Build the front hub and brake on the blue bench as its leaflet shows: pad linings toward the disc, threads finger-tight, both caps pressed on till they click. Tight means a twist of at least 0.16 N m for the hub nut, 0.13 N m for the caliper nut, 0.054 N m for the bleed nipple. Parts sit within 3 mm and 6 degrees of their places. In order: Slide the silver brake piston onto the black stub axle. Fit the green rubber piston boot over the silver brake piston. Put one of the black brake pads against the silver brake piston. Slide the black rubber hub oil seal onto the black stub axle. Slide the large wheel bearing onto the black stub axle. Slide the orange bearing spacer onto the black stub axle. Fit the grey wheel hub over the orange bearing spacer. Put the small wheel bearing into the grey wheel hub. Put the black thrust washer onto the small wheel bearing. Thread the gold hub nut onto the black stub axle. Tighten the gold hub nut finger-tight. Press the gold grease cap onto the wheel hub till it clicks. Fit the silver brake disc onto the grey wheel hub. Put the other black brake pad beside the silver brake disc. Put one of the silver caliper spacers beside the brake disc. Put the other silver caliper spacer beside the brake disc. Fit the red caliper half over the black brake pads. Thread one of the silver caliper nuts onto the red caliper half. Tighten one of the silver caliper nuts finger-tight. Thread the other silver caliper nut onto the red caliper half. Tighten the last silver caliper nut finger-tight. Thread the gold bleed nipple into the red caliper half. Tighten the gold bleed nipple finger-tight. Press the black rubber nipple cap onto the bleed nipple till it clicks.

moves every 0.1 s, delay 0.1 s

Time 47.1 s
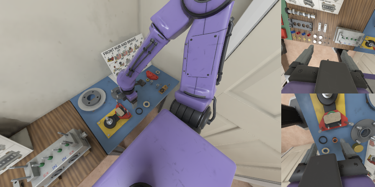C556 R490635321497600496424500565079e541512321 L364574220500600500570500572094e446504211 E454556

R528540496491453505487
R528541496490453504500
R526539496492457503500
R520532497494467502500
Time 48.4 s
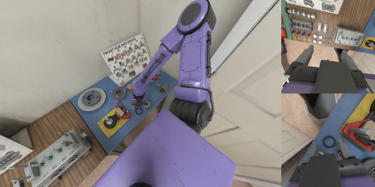C556 R503655319500598479400500499066e550532341 L364574220500600500570500572094e446504211 E454556

R499522500e484514510
R499524500
R500520500
R500515500
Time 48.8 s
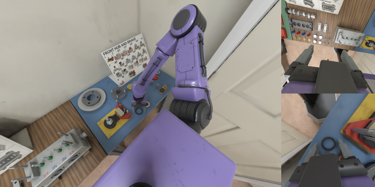C556 R503662319500598479400500499066e544537344 L364574220500600500570500572094e447504211 E454556

R500508500
R500504500
hold
hold
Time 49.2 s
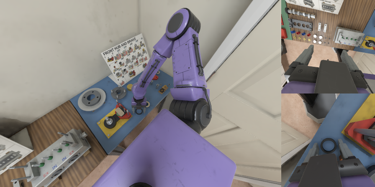C556 R503665319500598479400500499066e542538344 L364574220500600500570500572094e446504211 E454556

hold
R500500500500499500460
R500500500500499500460
R500500500500500500460
R500500500500500500490
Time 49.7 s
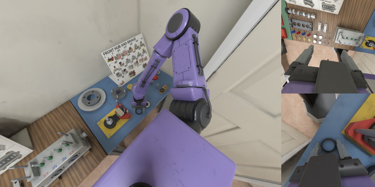C556 R503665319500598479400500498053e542538344 L364574220500600500570500572094e446504211 E454556

R500493500500500500490
R500482500500500500490
R498466499
R496451498
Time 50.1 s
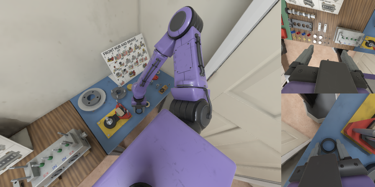C556 R503660319500598480400500499053e546535343 L364574220500600500570500572094e447504211 E454556

R491440495
R484436491
R475439487e518479480
R465446483e501483485
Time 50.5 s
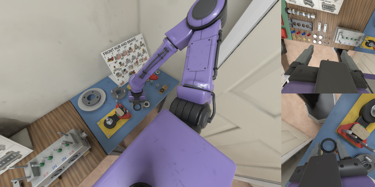C556 R498640317500598480400499499053e556526335 L364574220500600500570500572094e446504211 E454556

R456456480
R447467476
R442479473
R438489470
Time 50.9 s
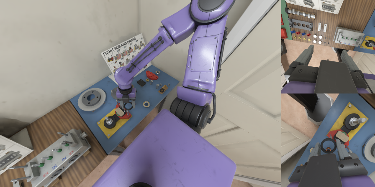C556 R482628310501598480400500499053e547521331 L364574220500600500570500572094e446504211 E454556

R437499469
R436507469
R442515472
R453523477499500501500
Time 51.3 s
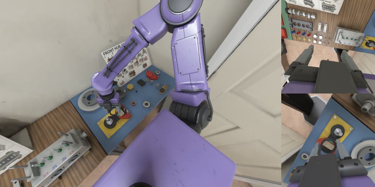C556 R462628301501598480400501498053e525522328 L364574220500600500570500572094e447504211 E454556

R468530484
R483535491
R493537496
R499538498
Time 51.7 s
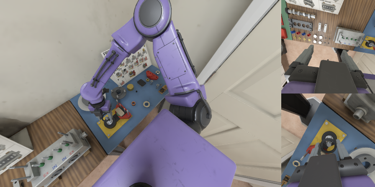C556 R454639297501598479400500498053e512528327 L364574220500600500570500572094e447504211 E454556

R500536499
R500532500
R500524500
hold
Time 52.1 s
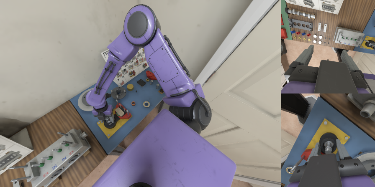C556 R454650297501598479400500498053e506533328 L364574220500600500570500572094e447504211 E454556

hold
R500501500
hold
hold
hold
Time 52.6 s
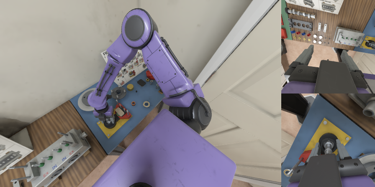C556 R454651297500598479400500498053e506534328 L364574220500600500570500572094e447504211 E454556

R500501500
R500502500
R500504500
R500506500
R500507500
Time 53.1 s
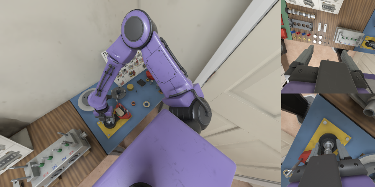C556 R454652297500598479400500498053e505535328 L364574220500600500570500572094e446504211 E454556

R500507500
R500507500
R500507500
hold
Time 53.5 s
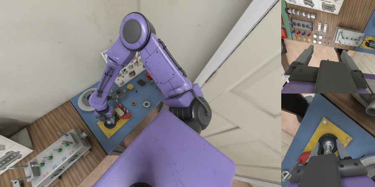C556 R454655297500598479400500498053e503536328 L364574220500600500570500572094e447504211 E454556

hold
hold
hold
R500500500500500500515
R500500500500500500508
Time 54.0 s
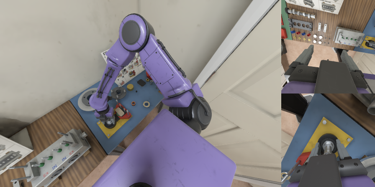C556 R454655297500598479400500498055e503536328 L364574220500600500570500572094e447504211 E454556

hold
hold
R501494500
R501483500
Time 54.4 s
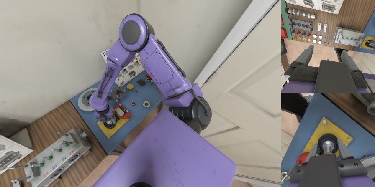C556 R454655297500598479400500498061e503536328 L364574220500600500570500572094e447504211 E454556

R503468501
R506454503
R514447508
R525447514
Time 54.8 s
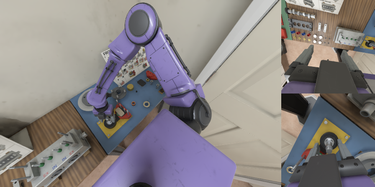C556 R456642298500598479400500499061e512529328 L364574220500600500570500572094e447504211 E454556

R536457520
R547471527
R553486530
R556498532
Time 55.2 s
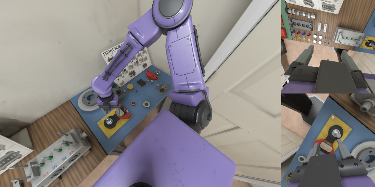C556 R469631306499598479400499499061e531522331 L364574220500600500570500572094e446504211 E454556

R557508531500500499506
R556515531
R556521530500500499497
R555524530e546515508
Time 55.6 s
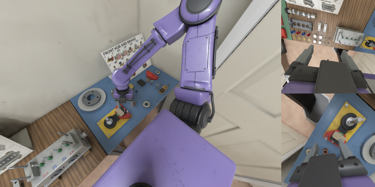C556 R487634316499598479400499499064e549524334 L364574220500600500570500572094e446504211 E454556

R554527530e544517506
R553529529e541517504
R551530528
R549531527
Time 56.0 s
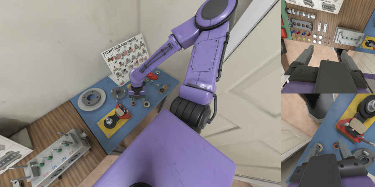C556 R504643326499598479400499499064e564530336 L364574220500600500570500572094e446504211 E454556

R542529523
R531525517
R519519510
hold
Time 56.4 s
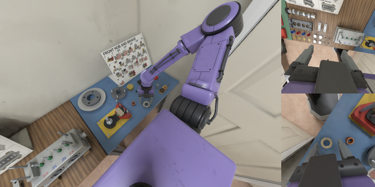C556 R516652332500598479400499499064e569534337 L364573220500600500570500572094e446504211 E454556

hold
hold
R501500500
hold
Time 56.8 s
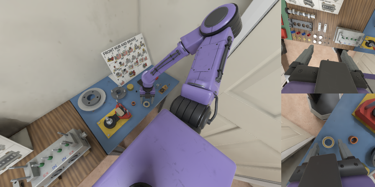C556 R517653332500598479400500499064e569534337 L364574220500600500570500572094e447504211 E454556

R501501500
R500508500
R500517500
R500525500e491517515
R500529500e491520516
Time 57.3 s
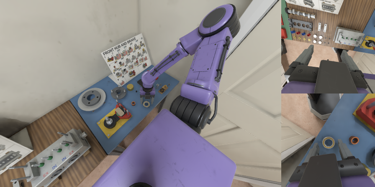C556 R517656332501598479400500499064e567537340 L364574220500600500570500572094e447504211 E454556

R501525500
R500519500
R500510500
hold
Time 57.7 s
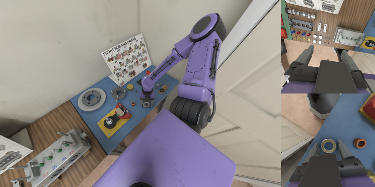C556 R517664332501598479400500499064e565542343 L364574220500600500570500572094e446504211 E454556

hold
hold
R500500500500500500460
R500500500500500500460
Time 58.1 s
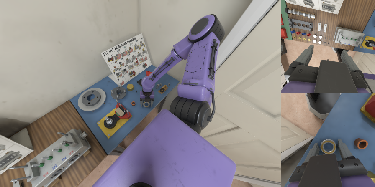C556 R517665332500598479400500499064e565542343 L364574220500600500570500572094e446504211 E454556

R500500499500500500460
R500500500500500500490
R500498500500500500490
R500487500500500500490
R498474499
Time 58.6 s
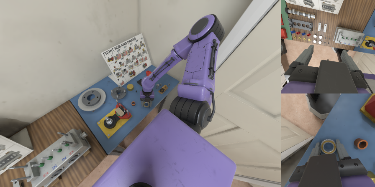C556 R517664332500598479400500499051e565541343 L364574220500600500570500572094e447504211 E454556

R492457495
R484445490e510469476
R473443483e503470478
R463446478e493475484
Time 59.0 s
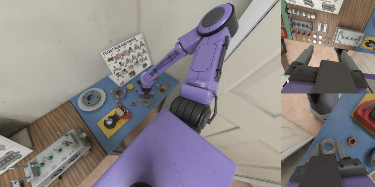C556 R512648330500598480400500499051e568532336 L364574220500600500570500572094e446504211 E454556

R454456474e478480492
R447464471e466483497
R443472468e455486500
R440478466e448488499
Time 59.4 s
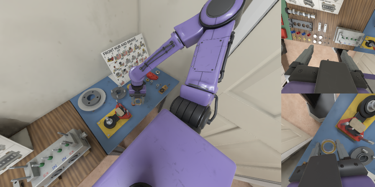C556 R497635321501598480400501499051e558525333 L364574220500600500570500572094e447504211 E454556

R439483464e443490498
R438487463e440493495
R437490463e439496492
R437493463e439500489
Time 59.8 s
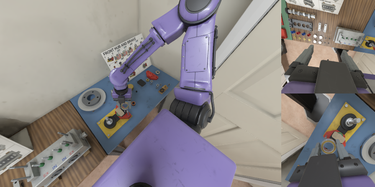C556 R477631310501598480400501499051e539522332 L364574220500600500570500572094e447504211 E454556

R437499463e439505487
R441505465e441509487
R455516473e450514490
R471525482
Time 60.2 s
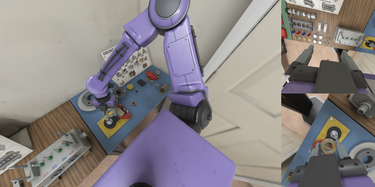C556 R458631299501598480400501499051e519524328 L364574220500600500570500572094e447504211 E454556

R486533491
R494536497
R498534499
R499529499
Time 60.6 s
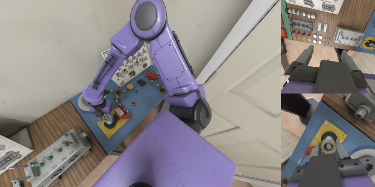C556 R454642297501598479400500499051e510529327 L364574220500600500570500572094e447504211 E454556

R500519499
hold
hold
hold
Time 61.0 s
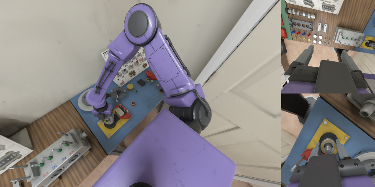C556 R454647297500598479400500499051e508532327 L364574220500600500570500572094e447504211 E454556

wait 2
R500500500
R500501500
R500503500
R500505500
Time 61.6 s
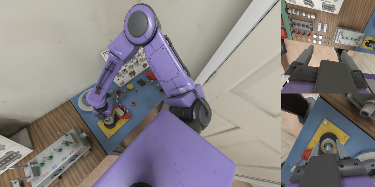C556 R454648297500598479400500499051e507532327 L364574220500600500570500572094e447504211 E454556

R500506500
R500506500
R500506500
R500506500
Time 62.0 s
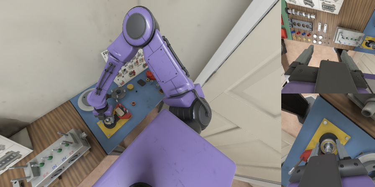C556 R454650297500598479400500499051e506533327 L364574220500600500570500572094e447504211 E454556

R501506500
R501506500
R501506500
R500506500
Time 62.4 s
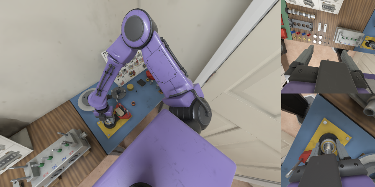C556 R454652297500598479400500499051e505534328 L364574220500600500570500572094e447504211 E454556

R500505500
hold
hold
hold
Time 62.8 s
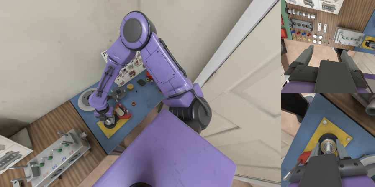C556 R454653297500598479400500499051e504535327 L364574220500600500570500572094e447504211 E454556

R500500500500500500514
R500500500500500500508
R500498500
R501489500
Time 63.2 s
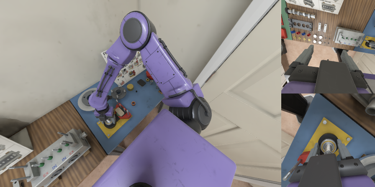C556 R454653297500598479400500499059e504535328 L364574220500600500570500572094e447504211 E454556

R501476500501501500500
R504460504502506500500
R508450510504513500500
R519450521505519499500
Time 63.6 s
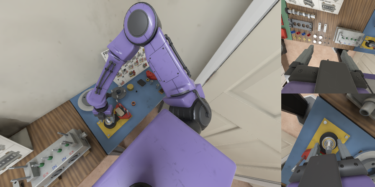C556 R455643298499598481400500504059e511527326 L364574220500600500570500572094e447504211 E454556

R530459531505522499500
R541474541505523498500
R547489547506523498483
R549502550506523497500
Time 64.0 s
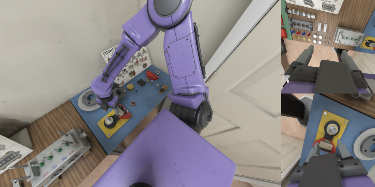C556 R466632310496599488404499529054e526517323 L364574220500600500570500572094e446504211 E454556

R549511550506523497500
R548518548505523496500
R547525546506523496500
R542534541506523496500
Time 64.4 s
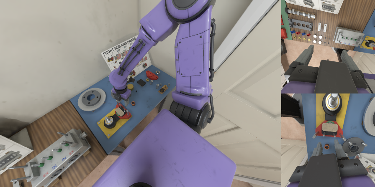C556 R482637326496600494415500553042e533514322 L364574220500600500570500572094e446504211 E454556

R535541534505521496500
R523540523504516496500
R513533513
R506521505
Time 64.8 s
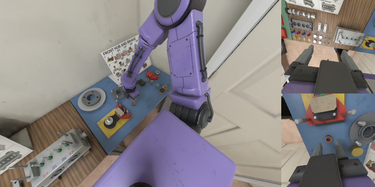C556 R491649334500600499427500569042e525518324 L364574220500600500570500572094e447504211 E454556

hold
R501503501501501500500
hold
hold
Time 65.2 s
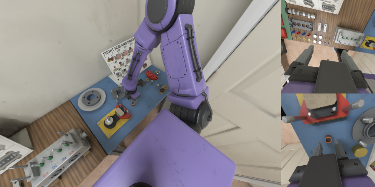C556 R491652335500600500428500570042e522519324 L364574220500600500570500572094e446504211 E454556

R500500500
R500505500
R501513500
R501522500
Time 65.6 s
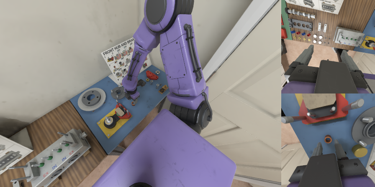C556 R492653335500600500428500570042e521520324 L364574220500600500570500572094e447504211 E454556

R501529500
R500528500
R500523501
R500515500
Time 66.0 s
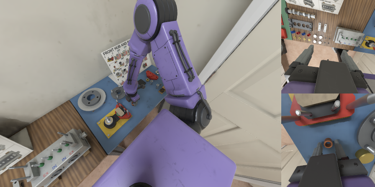C556 R492662335500600500428500570042e513526326 L364574220500600500570500572094e447504211 E454556

hold
hold
hold
hold
R500500500500500500460
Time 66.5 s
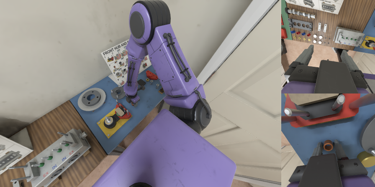C556 R492664335500600500428500570042e511528327 L364574220500600500570500572094e447504211 E454556

R500500500500500500460
R500500500500500500470
hold
R500494500
R500484500
